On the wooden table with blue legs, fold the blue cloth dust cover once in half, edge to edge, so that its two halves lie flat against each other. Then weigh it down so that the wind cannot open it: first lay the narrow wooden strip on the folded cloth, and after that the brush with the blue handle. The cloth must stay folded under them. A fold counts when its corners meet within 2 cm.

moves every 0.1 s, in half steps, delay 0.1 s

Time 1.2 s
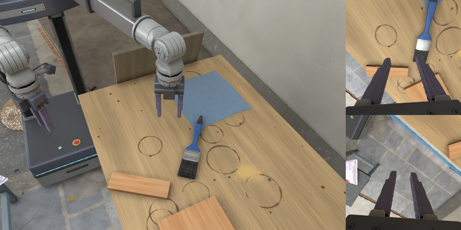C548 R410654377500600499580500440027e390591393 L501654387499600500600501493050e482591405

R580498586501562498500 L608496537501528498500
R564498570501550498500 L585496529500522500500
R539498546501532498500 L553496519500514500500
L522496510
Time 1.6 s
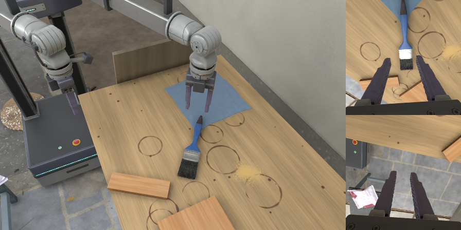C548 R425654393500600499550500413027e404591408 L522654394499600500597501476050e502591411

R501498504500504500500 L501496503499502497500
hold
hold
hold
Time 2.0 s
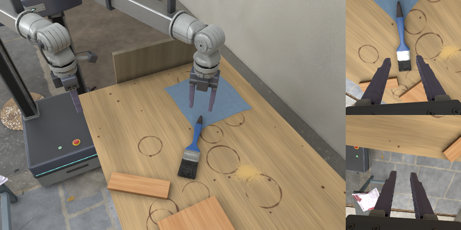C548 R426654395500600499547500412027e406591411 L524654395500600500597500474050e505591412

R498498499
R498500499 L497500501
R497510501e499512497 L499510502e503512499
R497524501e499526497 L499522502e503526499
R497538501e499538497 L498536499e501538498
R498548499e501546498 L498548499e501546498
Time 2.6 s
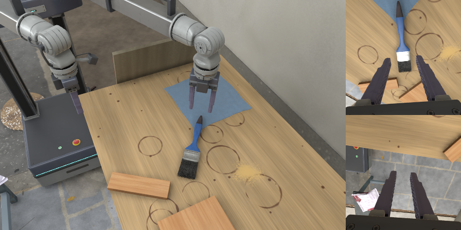C548 R426656395500600499547500412027e406593410 L524656395500600500597500474050e505593412

R498558499e501548498 L497556501e501548498
R497558501e501548498 L497556501e501548498
R497558501e500548500 L497558501e501548498
R497556501e501548498 L498556499e501548498
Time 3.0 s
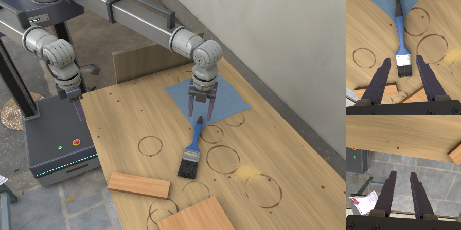C548 R426666394500600499547500412027e406603410 L524666395500600500597500474050e505603412

R500558500e501546498 L498556499e501546498
R499558502e501546498 L497558501e501546498
R497556501e501546498 L497556501e500546500
R497556501e498548499 L499556502e501548498
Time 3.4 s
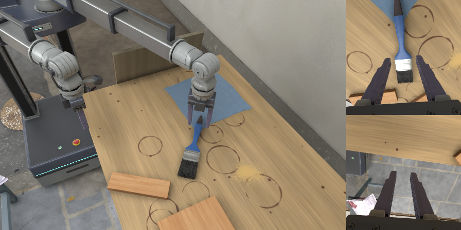C548 R426676394500600500547500412027e406613410 L524676395500600500597500474050e505613412

R498558499e499546497 L499556502e503546499
R498558499e501546498 L497556501e501546498
R497558501e499548497 L497556501e501548498
R497552501e500548500 L498550499e501548498
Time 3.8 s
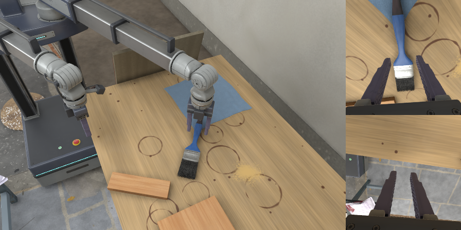C548 R426686394500600500547500412027e406623410 L524686395500600500597500474050e505623412

R499540502e500542500 L498540499e501542498
R499522502e501526498 L498522499e501526498
hold
R497496501
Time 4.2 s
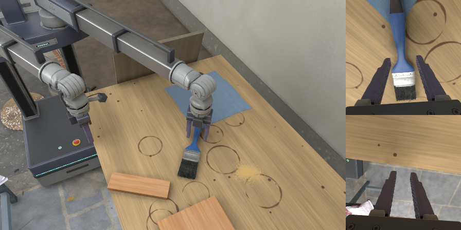C548 R426694395500600499547500412027e406631410 L524694395500600500597500474050e505631412

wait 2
R498498499
hold
R498500499 L499498502
L499500502
R497502501 L497502501
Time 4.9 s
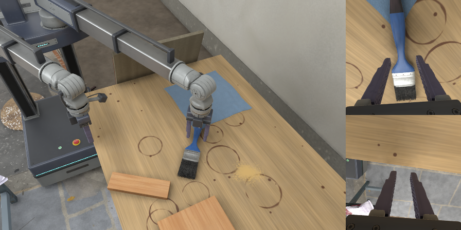C548 R426694394500600499547500412027e406631410 L524694395500600500597500474050e505631412

R497504501 L497502501
R497504501 L497504501
R498506499 L498504499
R498506499 L498506499
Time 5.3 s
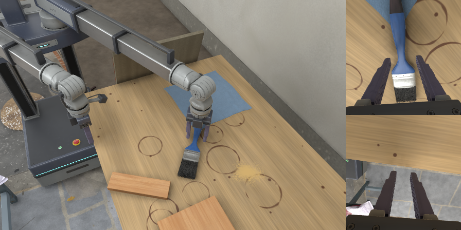C548 R426695395500600499547500412027e406632410 L524695395500600500597500474050e505632412

R499506502 L498506499
R499508502 L497506501
R497508501 L497506501
R498508499 L497508501
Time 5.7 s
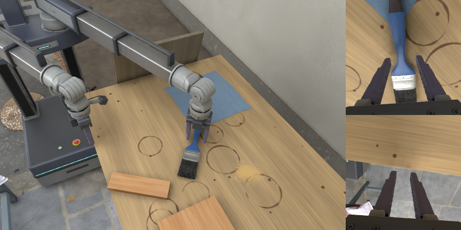C548 R426697395500600499547500412027e406634410 L524697395500600500597500474050e505634412

R498508499 L500506500
R497508501 L500506500
R497508501 L499506502
R497508501 L497506501
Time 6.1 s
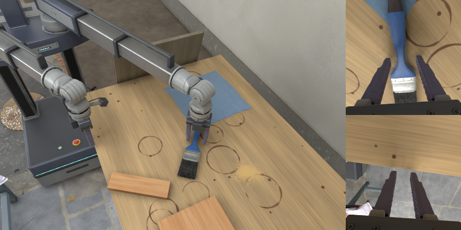C548 R426699394500600499547500412027e406636410 L524699395500600500597500474050e505636412

R500506500 L497506501
R500506500 L498504499
R498504499 L498504499
R497504501 L498502499
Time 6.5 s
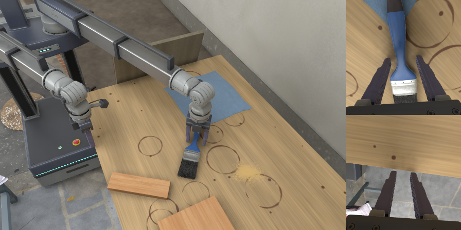C548 R426701394500600499547500412027e406638410 L524701395500600500597500474050e505638412

R497502501 L497502501
hold
hold
hold
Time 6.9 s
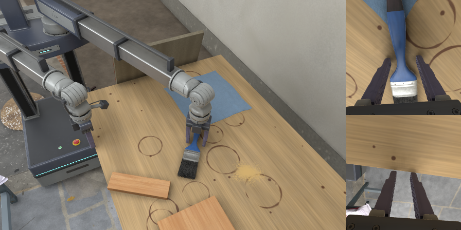C548 R426702395500600499547500412027e406639410 L524702395500600500597500474050e505639412

hold
L498498499500500500460
L498498499500500500460
L497498501500500500460
hold
L499498502500500500460
L500498500500500500467
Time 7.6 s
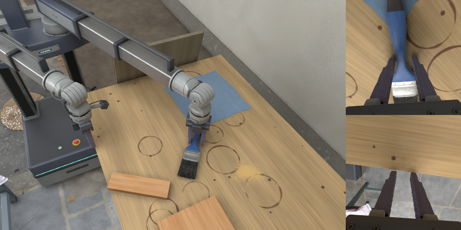C548 R426702394500600499547500412027e406639410 L523702395500600500597500474029e505639412

hold
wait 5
L497496501
R498486499e499488497 L497486501e498488499
R497472501e499474497 L497472501e500474500
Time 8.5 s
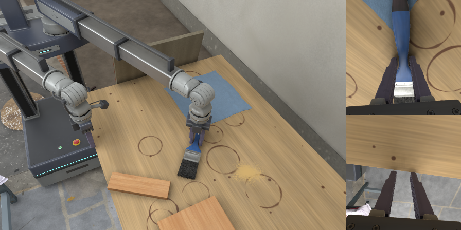C548 R426702394500600499547500412027e406639410 L524702395500600500597500474024e505639412

R497464501e499466497 L498462499e501466498
R499472502e501474498 L498470499e501474498
R500486500
hold
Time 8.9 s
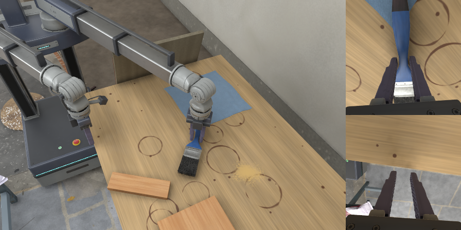C548 R426697395500600499547500412027e406634410 L524697395500600500597500474024e505634412

hold
hold
L473496527500482500500
L447496553500462500500
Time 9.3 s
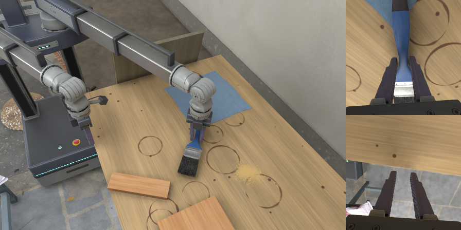C548 R426697394500600499547500412027e406634410 L523697395500600500597500475024e505634412

L421494578500444500500
L411494587500436500500
L418496579500442500500
L435496562500456500500
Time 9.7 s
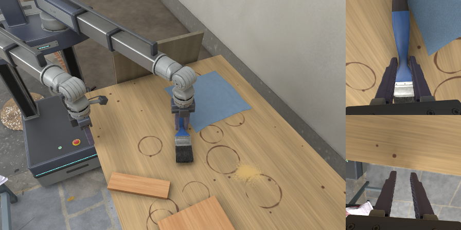C548 R426697394500600499547500412027e406634410 L508697410500600500599500514024e491634425

L464496534502476501500
hold
L498496499500498500500
R497498501
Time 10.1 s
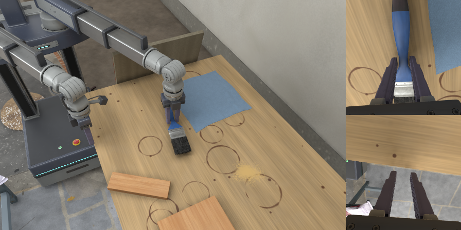C548 R426697394500600499547500412027e406634410 L502697416500600500596500529024e483634433

hold
R497502501 L500500500
R498514499e499516497 L500512500e500516500
R498526499e499528497 L497526501e500528500
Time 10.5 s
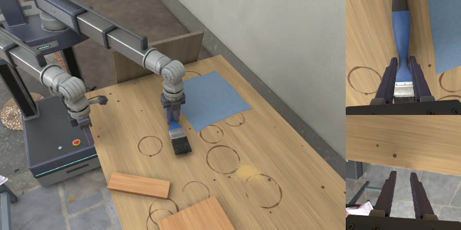C548 R426697395500600499547500412027e406634410 L502697416500600500596500529024e483634433

R500530500e501532498 L497528501e500532500
R499518502e501520498 L497518501e500520500
hold
hold
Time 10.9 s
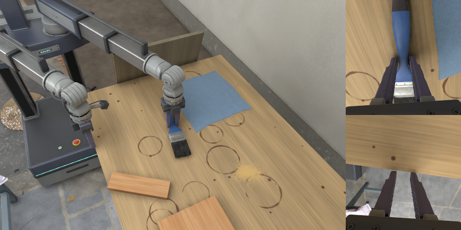C548 R426702395500600499547500412027e406639410 L502702416500600500596500529024e483639433

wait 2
L498496499500500500516
hold
R498498499
hold
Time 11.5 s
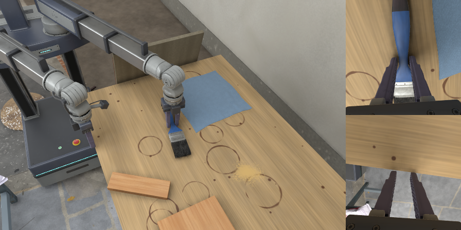C548 R426702395500600499547500412027e406639410 L502702416500600500596500529026e483639433

hold
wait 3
R497496501
R497486501e499488497 L500484500e500488500
R500470500e501474498 L500470500e500474500
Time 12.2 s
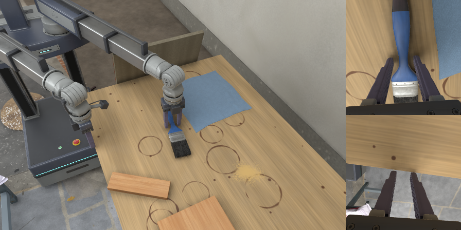C548 R426702395500600499547500412027e406639410 L502702416500600500596500529040e483639433

R500462500e501464498 L497462501e500464500
R497468501e501470498 L497466501e499470502
R497482501
hold
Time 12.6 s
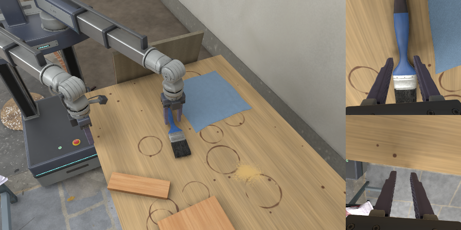C548 R426696395500600499547500412027e406634410 L502696416500600500596500529040e483634433

hold
hold
hold
R519498524 L514498526500512500487
R544498550 L532498554500526500500
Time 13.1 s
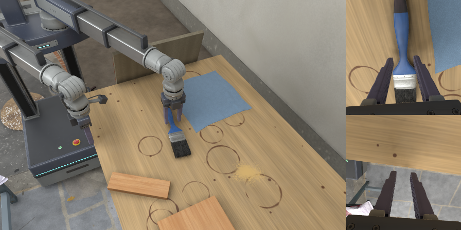C548 R426696395500600499547500412027e406633410 L502696416500600500596500529040e483633433

R567498573 L547498581500538500500
R578496583 L554496592500544500500
R583498589 L558496599500546500500
R582498591503500499500 L560496600501548498500
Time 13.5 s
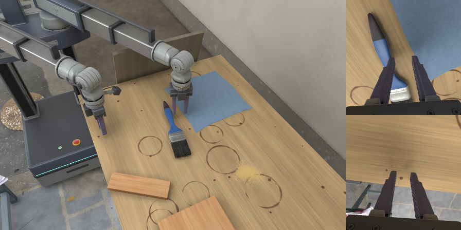C548 R438696407500600499547500412027e417633421 L511696430500600500600500506028e490633445

R582498591 L560498600501548498500
R582498591 L560496600501548498500
R584498592 L560496600500548500500
R585498590 L560496600500548500500
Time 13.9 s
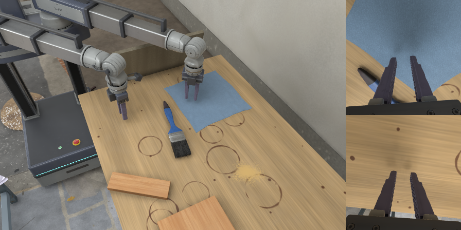C548 R455696426500600500547500412027e432633436 L523696451500600500596500473027e501633463

R585498590 L560496600500548500500
R583498589 L558496599501548498500
R582498591 L560496600501548498500
R582498591 L560496600501548498500
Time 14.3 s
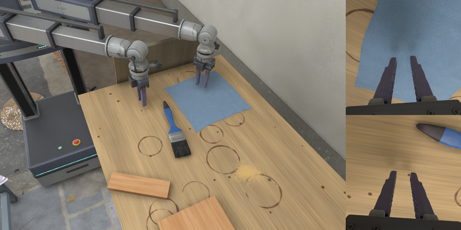C548 R473696444500600500547500412027e449633452 L535696471500600499582500443027e512633481

R582498591 L560496600501548498500
R580496586 L557496595503548499500
R569496574501500498500 L549496581502540501500
R552496557 L537496562500530500500
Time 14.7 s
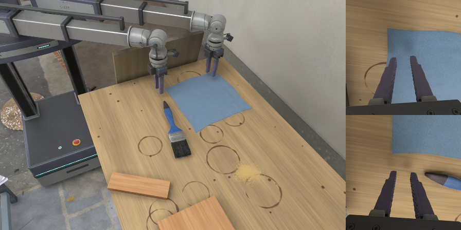C548 R489696463500600500547500412027e465633467 L548696491500600500559500419027e523633497

R527496531 L519496535500516500500
R509496512
L497496501501502498500
L498496499
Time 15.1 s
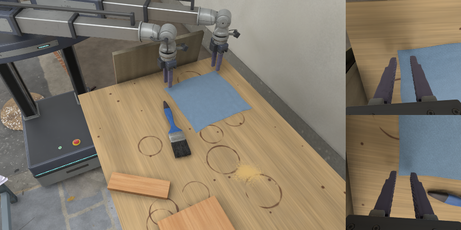C548 R497696470500600500547500412027e471633474 L553696500500600500547500412027e528633505

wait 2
L498496499
hold
R498498499
R498500499 L498498499
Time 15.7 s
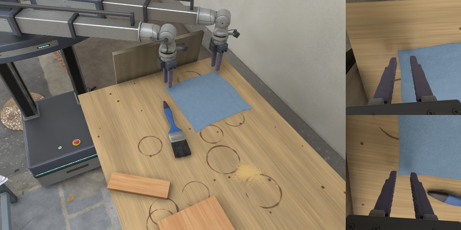C548 R497696470500600500547500412027e471633474 L553696500500600500546500411027e527633505

R498502499 L498500499
R497504501 L498502499
R497504501 L498502499
R498504499 L498504499
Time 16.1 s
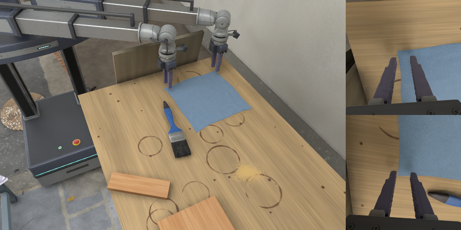C548 R497697470500600500547500412027e471634474 L553697500500600500546500411027e527634505

R500504500 L498504499
R500506500 L498504499
R498506499 L498506499
R498506499 L500506500
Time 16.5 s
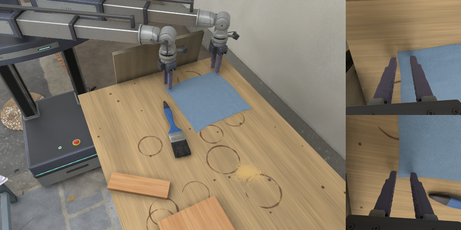C548 R497699470500600500547500412027e471636474 L553699500500600500546500411027e527636505

R498506499 L500506500
R498508499 L497506501
R498508499 L497508501
R498508499 L498506499
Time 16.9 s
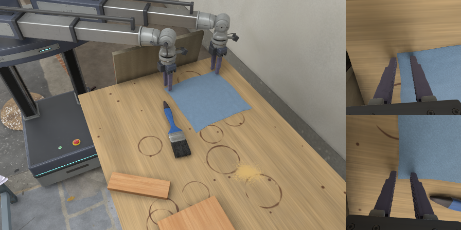C548 R497701470500600500547500412027e471638474 L553701500500600500546500411027e527638505

R498506499 L498506499
R498506499 L498506499
R498506499 L498506499
R500506500 L500504500
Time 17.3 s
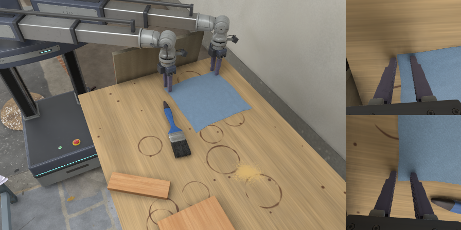C548 R497703470500600500547500412027e471640474 L553703500500600500546499411027e527640505

R500496500e502498501 L500496500e502498501
R500496500
hold
hold
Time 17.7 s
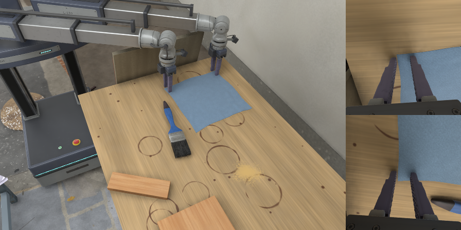C548 R497703470500600500547500412027e471640474 L553703500501600499546499411027e527640505

L498496499
hold
R498498499 L498498499
R498500499
hold
hold
R498500499500500500473 L498498499500500500473
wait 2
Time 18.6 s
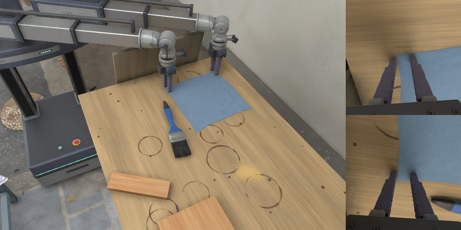C548 R497703470501600500547500412027e471640474 L553703500501600499546499411027e527640505

hold
hold
hold
hold
